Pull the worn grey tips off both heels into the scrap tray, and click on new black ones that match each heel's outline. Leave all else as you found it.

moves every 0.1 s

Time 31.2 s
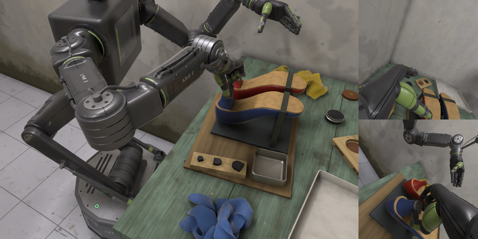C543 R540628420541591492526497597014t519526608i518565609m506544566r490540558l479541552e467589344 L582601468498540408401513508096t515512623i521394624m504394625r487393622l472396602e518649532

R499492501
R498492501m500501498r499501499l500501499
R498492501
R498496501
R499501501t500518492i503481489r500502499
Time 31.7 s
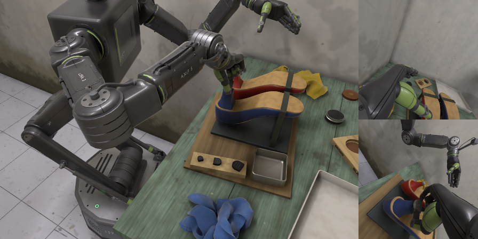C543 R540624420542590492526497597013t518527606i518565608m506545563r490542556l478542551e467588344 L582601468498540408401513508096t515512623i521394624m504394625r487393622l472396602e518649532

R499501500
R499500500
R499497500
R499494501
R499492501
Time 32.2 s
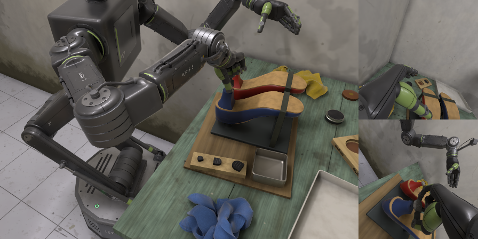C543 R540622420541591492526497597012t516528606i522565608m506545563r490543556l478542551e468587345 L582601468498540408401513508096t515512623i521394624m504394625r487393622l472396602e518649532

R499490500
R499492500t504518492e499492501
hold
hold
hold
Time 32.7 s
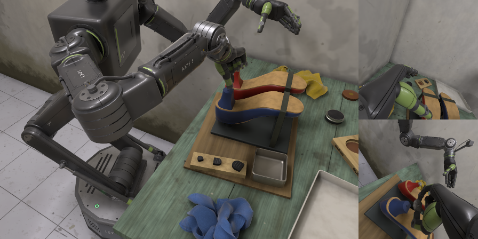C543 R540619420541591492526497597013t517527607i522565608m506545563r490543556l478542551e467585345 L582601468498540408401513508096t515512623i521394624m504394625r487393622l472396602e518649532

hold
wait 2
Rt504518491
hold
R499501500
hold
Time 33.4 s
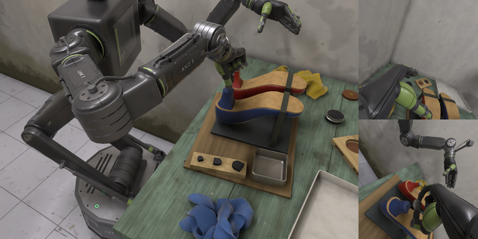C543 R540619420541591492526497597013t518527606i522565608m506545563r490543556l478542551e467585345 L582601468498540408401513508096t515512623i521394624m504394625r487393622l472396602e518649532

Rt503517493i499482490
R501498497t503514494i499484492
R503495492t503512495i499486493
R508492482500502500500t502511495i499487493
R513490473499505500500t500510495i500488494
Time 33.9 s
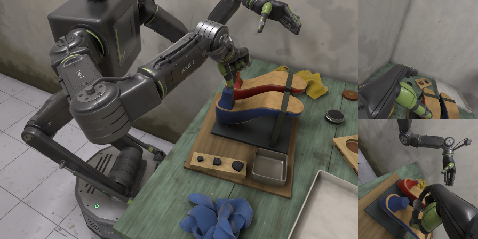C543 R542617416541591491527497596013t521527607i519565608m506545563r490543556l478542551e466585344 L582601468498540408401513508096t515512623i521394624m504394625r487393622l472396602e518649532

R518490465498508501500t499510496i500489495
R521491460497510501500t499509496i501490495
R522496457497511501500
R522502456497511501500e499497500
R521512458496510502500t499508497
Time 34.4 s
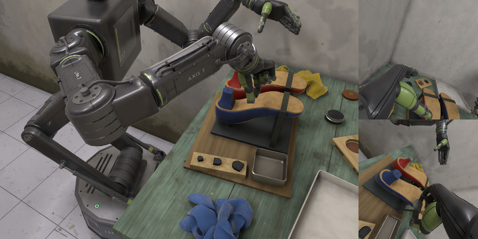C543 R553614393536591481544502590013t521527606i517565608m506545563r490543556l478542551e465585344 L582601468498540408401513508096t515512623i521394624m504394625r487393622l472396602e518649532

R519519461496510501500
R517529466497511501500
R514536470497511501500
R510542478497510502500i502490496
R508546484497511502500e504509501
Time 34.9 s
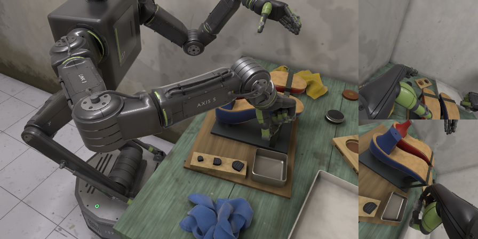C543 R562630375528591470560508580014t520527607i517565608m506545563r490543556l478542551e467590344 L582601468498540408401513508096t515512623i521394624m504394625r487393622l472396602e518649532

R505547490497510501500t499508497
R503546494497509501500
R501540497498507501500
R500531499
R499522501
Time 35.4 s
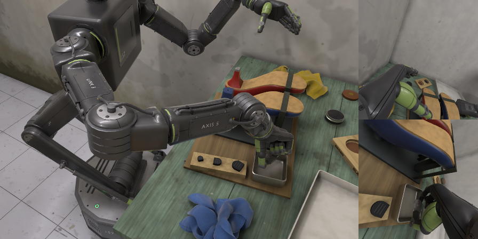C543 R564653371521591463571512570014t520527607i518565608m506545563r490543556l478542551e469596344 L582601468498540408401513508096t515512623i521394624m504394625r487393622l472396602e518649532

R498514501t499506498i501492497
R498506501t499502499i500497499
R499502501t500499500i500501500
Rt500497500i500503500
Rt500494501i500504500
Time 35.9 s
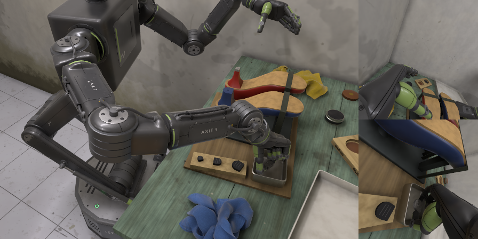C543 R564656371521591463570512570016t519526607i517568609m506545563r490543556l478542551e469598344 L582601468498540408401513508096t515512623i521394624m504394625r487393622l472396602e518649532

Rt498493501i499506499m500499505r500498504l500498504
Rt498497500i500504499m500499506l500499503
Rt498500499i500502499m500500506r500498507l501498506
Rt499502499m500500506r500500504l500500503
Rm500500505r500500502l500500503
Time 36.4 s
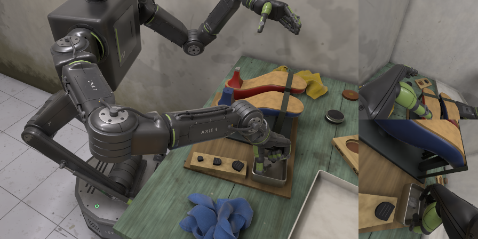C543 R564656371521591463570512570023t517521607i517573608m506544570r490541562l478540556e470598344 L582601468498540408401513508096t515512623i521394624m504394625r487393622l472396602e518649532

Ri500499500m500499504r500500502l500500502
Rr500500502
Rm500500501
Rm500500501r500500502l501500501
hold
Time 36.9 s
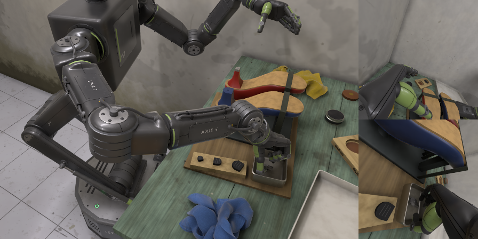C543 R564656371521591463570512570021t517522607i517572608m506543574r490541565l478540558e470598344 L582601468498540408401513508096t515512623i521394624m504394625r487393622l472396602e518649532

hold
R499495500r500499501l500499501
R499487501
R499476503e498486500
R499466504500498499500t500504500i500496500
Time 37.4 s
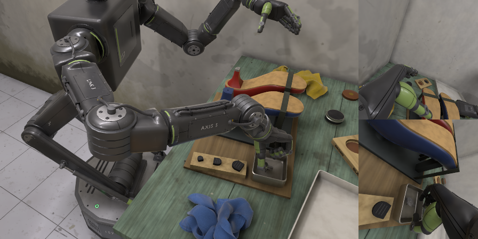C543 R564651371521591463570512570021t517522607i517572608m506543574r490540566l478539560e469595344 L582601468498540408401513508096t515512623i521394624m504394625r487393622l472396602e518649532

R498457508501496499500t500503499i500497499m500500499r500500499l500500499
R497452512502495499500t500504500i500497500m500501500r500501500l501500500
R497451517502495499500t500502499i500498499m500500499r500500499l501500499
R496452521502494498500t500501500i500499500m500500501r500500501l501500500e502481504
R495455526502494498500t500501499i500497499m500500499r500500499
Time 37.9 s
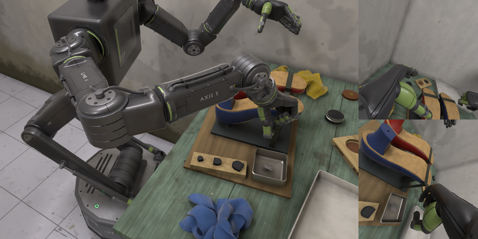C543 R563626378527591468564508577015t517526606i517568607m506543574r490540566l479539559e468587345 L582601468498540408401513508096t515512623i521394624m504394625r487393622l472396602e518649532

R494457531501494499500t500499500i500500501m500500501r500500501
R493461535501494499500t500502499i500497499m500500499r500500499
R492464538502495498500t500500501i500501501m500500501r500500501
R492469542503495498500e509482511
R491473544502494499500
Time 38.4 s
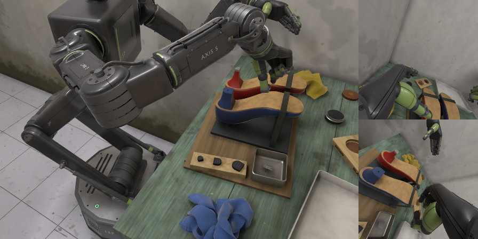C543 R559605398533591474556504583014t517527606i517567608m506543574r490540566l479539559e472578349 L582601468498540408401513508096t515512623i521394624m504394625r487393622l472396602e518649532

R490478547502494499500
R490484549502495498500
R490491550502495498500e514488516
R490497551502494499500e515489517
R489507551502494499500e516494516
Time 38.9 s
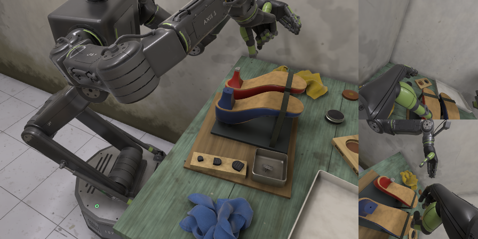C543 R555597424537591481546500589014t517527607i517568608m506543574r490540566l479539559e479571357 L582601468498540408401513508096t515512623i521394624m504394625r487393622l472396602e518649532

R490516548503494498500e516498515
R491528541503494498500
R492537533502494499500
R494540522502496499500
R497537512502497499500
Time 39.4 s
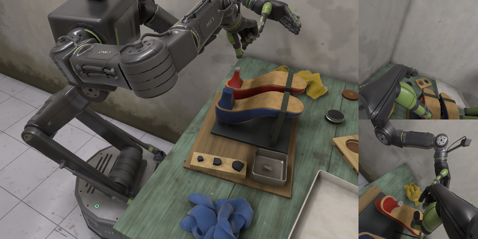C543 R551612445541590488537496593014t517527607i517568608m506544574r490540566l479539559e487575363 L582601468498540408401513508096t515512623i521394624m504394625r487393622l472396602e518649532

R498528505e504510500
R498517502
R498508501
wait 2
R499501499
hold
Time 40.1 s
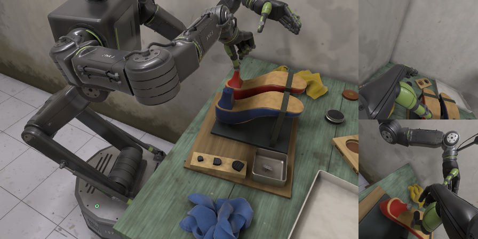C543 R551621446541590490536494593014t517527607i517568608m506543574r490540566l479539559e488578362 L582601468498540408401513508096t515512623i521394624m504394625r487393622l472396602e518649532

R499501499
R499501498
hold
hold
hold
R499506501
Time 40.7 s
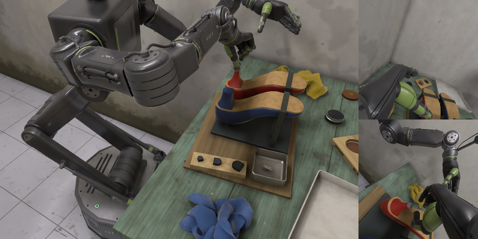C543 R551621446541590490536494593014t517527607i517568608m506543574r490540566l479539559e488578362 L582601468498540408401513508096t515512623i521394624m504394625r487393622l472396602e518649532

R499512502
R499516502
R500517501499499500500
R499515501
R499511500500500500500
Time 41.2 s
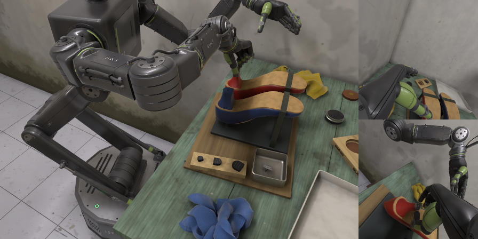C543 R551628447541590489535495594014t517527607i517568608m506544574r490540566l479539559e490582362 L582601468498540408401513508096t515512623i521394624m504394625r487393622l472396602e518649532

R499506500
hold
R499501500
Rt500505500i500495500
hold
Ri501495500
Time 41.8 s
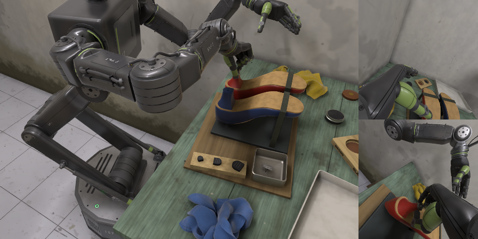C543 R551630447541591489535495594011t517529607i517565608m506543574r490540566l479539559e490583362 L582601468498540408401513508096t515512623i521394624m504394625r487393622l472396602e518649532

Ri501495500
Rt500497500i500495500
Ri500495500
hold
Rt501507497i501493496m500500499r500500498l500500499
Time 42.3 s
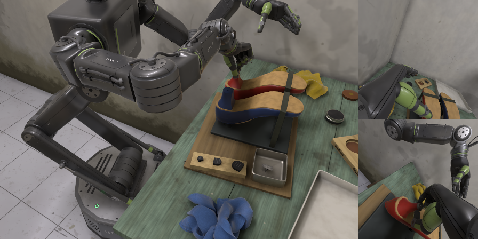C543 R551630447541591489535495594008t517528607i518559609m506543574r490540566l479539559e490583362 L582601468498540408401513508096t515512623i521394624m504394625r487393622l472396602e518649532

Rt502516493i503487491m500500497r500500497l500500498
Rt503520490i504483488l500500497
Rt502518491m500500497r500500497
R498498500t502520490i504481488m500500497r500500497l501501497
R499496500i504481487m500500497r500500497
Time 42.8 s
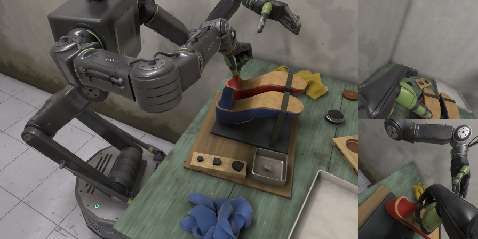C543 R551630447541591489535495594004t517532607i518558609m506544570r490540562l479539556e490583362 L582601468498540408401513508096t515512623i521394624m504394625r487393622l472396602e518649532

R499495500m500500497r500500497l501501498
R499494500m500500497r500500497l500500498
R499493500
R499493500t502519488m500500497r500501497l500500498
R498493500
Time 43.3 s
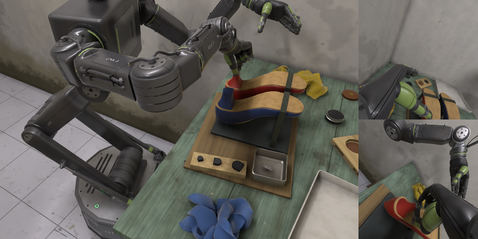C543 R551629447541591489535495594003t518533608i519558609m506544566r491540559l479540553e490582362 L582601468498540408401513508096t515512623i521394624m504394625r487393622l472396602e518649532

R498493500
R498492500t501519487m500501498r499501499l500501499
R498492500
R497493500
Rr500502499l500501499
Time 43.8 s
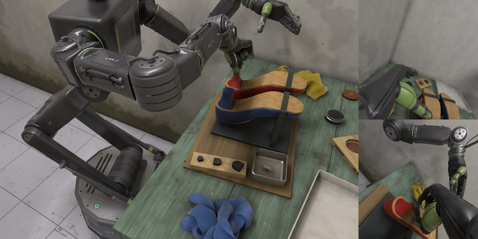C543 R551627446541590489535495593003t519533607i519557609m506545563r490541557l479541551e489581362 L582601468498540408401513508096t515512623i521394624m504394625r487393622l472396602e518649532

R498493501
R497494500
R498501499
R499501499t501517490
R499498500
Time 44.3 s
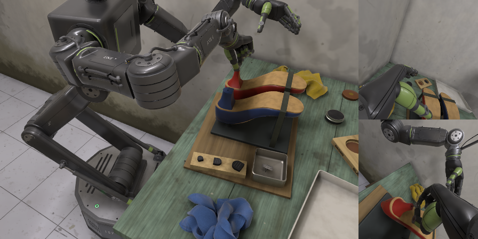C543 R551624446542590489535495593002t518534606i519557608m506545563r490543556l478542551e489580362 L582601468498540408401513508096t515512623i521394624m504394625r487393622l472396602e518649532

R499494500e499492502
R498491500
R498490500
R499494500
hold
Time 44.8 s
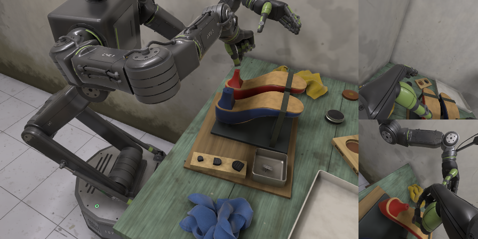C543 R551620446541590489535495593002t518534606i519557608m506545563r490543556l478542551e488577363 L582601468498540408401513508096t515512623i521394624m504394625r487393622l472396602e518649532

hold
hold
hold
R498501501
hold
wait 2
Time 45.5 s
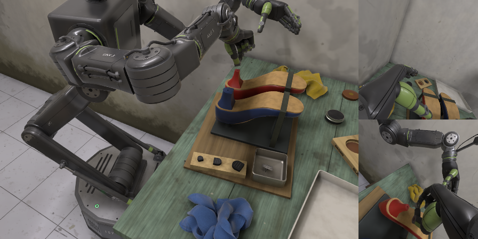C543 R551620447541590489535495594002t518534606i519557608m506545563r490543556l478542551e489577363 L582601468498540408401513508096t515512623i521394624m504394625r487393622l472396602e518649532

R499494500t501514492i503484490
R499487499t500512493i502486491
R500475496500502500500t500510494i502487492
R502466490500505500500t500509495i502488493
R504461480500507500500t501508496
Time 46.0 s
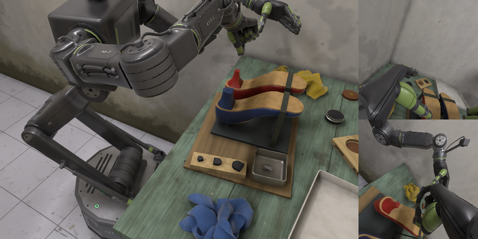C543 R552607444541590487539495592002t516534605i523557609m506545563r490543556l478542551e487573363 L582601468498540408401513508096t515512623i521394624m504394625r487393622l472396602e518649532

R506462469499509500500i498489493e485483494
R508469459499510501500t503507496i498490493e483488490
R509481453499510501500e483496487
R511493449500510501500t503507497i499490494e484503485
R511502448500510500500
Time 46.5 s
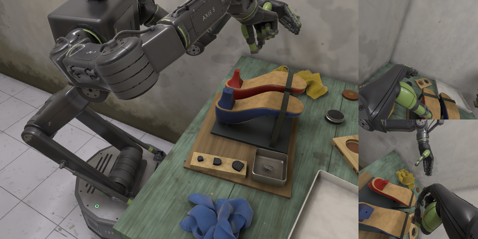C543 R556596422537591480554496584003t517534606i521558608m506545563r490543556l478542551e478570357 L582601468498540408401513508096t515512623i521394624m504394625r487393622l472396602e518649532

R510511449499510500500
R510518451499510501500t501507496
R510523453499510501500
R509528456499510500500e490512489
R508533459499510500500e490512490
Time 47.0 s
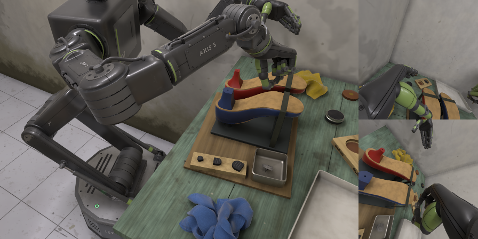C543 R562607393531591473570498571003t518533606i518558608m506545563r490543556l478542551e471577349 L582601468498540408401513508096t515512623i521394624m504394625r487393622l472396602e518649532

R507537462499510500500e492514491
R507541467499510500500e495515493
R506544471499510500500
R504548476499510501500
R503550480499510501500
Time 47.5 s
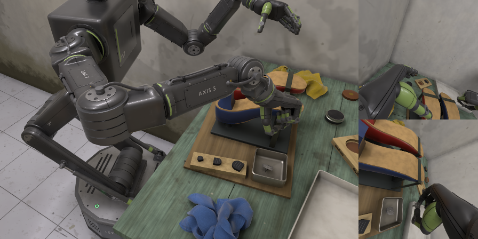C543 R566631376524591467582499557003t518533606i518558608m506545563r490543556l478542551e468586345 L582601468498540408401513508096t515512623i521394624m504394625r487393622l472396602e518649532

R503551485500510500500
R502550490500509500500e504516500
R500544495499506500500e504512501
R499535499e505509502
R499525500e503509501
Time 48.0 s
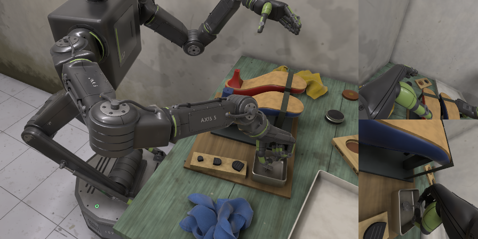C543 R567654372519591464588500547003t518533606i518558608m506545563r490543556l478542551e470594345 L582601468498540408401513508096t515512623i521394624m504394625r487393622l472396602e518649532

R499516501t500505497i502493496e503508501
R499508501t500502499i501497499e500503500
Rt500499500i500501500
R499501500500501500500t500496502i499503500
R499501500t500494501i499504499
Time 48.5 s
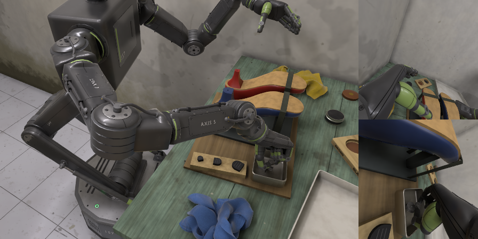C543 R567657372519591464588500547006t518532606i518560609m506545563r490543556l478542551e471596345 L582601468498540408401513508096t515512623i521394624m504394625r487393622l472396602e518649532

R499501500500500500500t500494500i499506499m500499505r500498504l500499503
Rt499495500m500500506
Rt499496500i499502500m500500506r500498507l501498506
Rm500500506r500500504l500499503
Rt499500500i500499500m500499505r500500504
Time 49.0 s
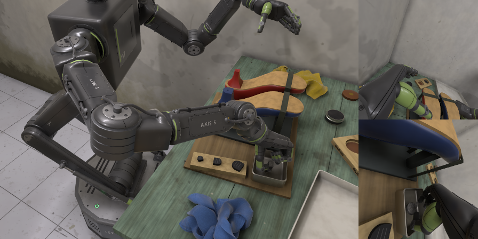C543 R567657372519591464588500547015t517525606i517566608m506544571r490541563l478540556e471596345 L582601468498540408401513508096t515512623i521394624m504394625r487393622l472396602e518649532

Rt500503500l500500502
Rt500504500m500500502r500500502
Rt501503499r500500502
Rt501502500l500500502
Rr500499501
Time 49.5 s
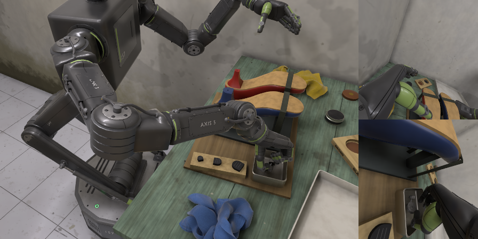C543 R567657372519591464588500547011t517529606i517565608m506543574r490541565l478539558e470596345 L582601468498540408401513508096t515512623i521394624m504394625r487393622l472396602e518649532

hold
R500500502l501500501
hold
hold
R499501500
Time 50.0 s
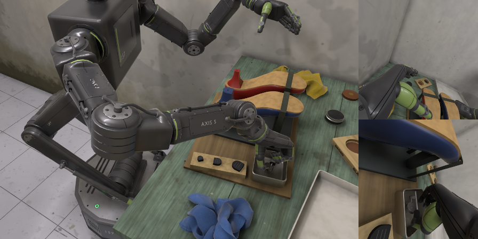C543 R567657372519591464588500547011t518529606i517565608m506544574r490540566l479539560e471596345 L582601468498540408401513508096t515512623i521394624m504394625r487393622l472396602e518649532

hold
R498499500
R496495501501498501500
R490491501504495502500
R482490502508491505500
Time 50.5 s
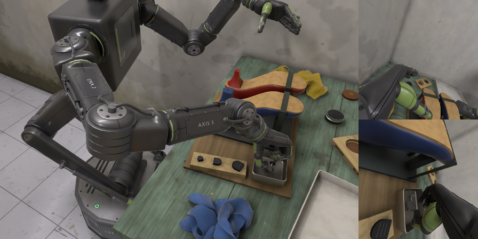C543 R565655372519592467587500550010t518529606i517565608m506544574r490540566l479539560e469596344 L582601468498540408401513508096t515512623i521394624m504394625r487393622l472396602e518649532

R477491502510488507500t499490502i499509500
R476492502511487507500
R475494503511487508500t499492501
R475496503510487509500t499498499
R475499503509487509500
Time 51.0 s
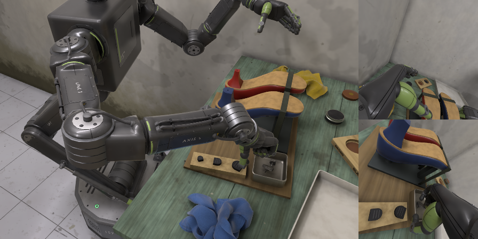C543 R552651374511599488573500569024t517520608i516574608m506544574r490540566l479539560e460596340 L582601468498540408401513508096t515512623i521394624m504394625r487393622l472396602e518649532

R475502503509487510500
R478504503508489508500t500500499e497502499
R486506502505494505500
R492506502502497503500
hold
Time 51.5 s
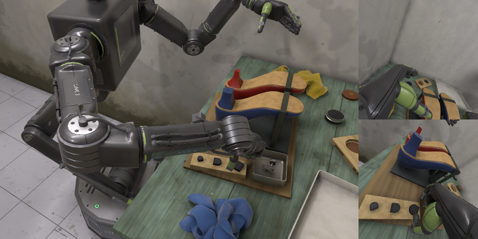C543 R542653375500600501561499580024t516520606i516574608m506544574r490540566l479539560e458598339 L582601468498540408401513508096t515512623i521394624m504394625r487393622l472396602e518649532

hold
hold
R501506499
R503511499499501500500
R503514500
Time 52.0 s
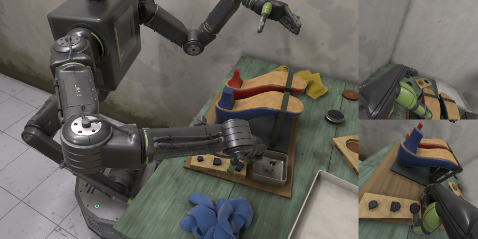C543 R543655375500600500561500579024t516520606i516574608m506544574r490540566l479539560e458599340 L582601468498540408401513508096t515512623i521394624m504394625r487393622l472396602e518649532

R501514501
R500512501
R500508500
R499504500
R499502501
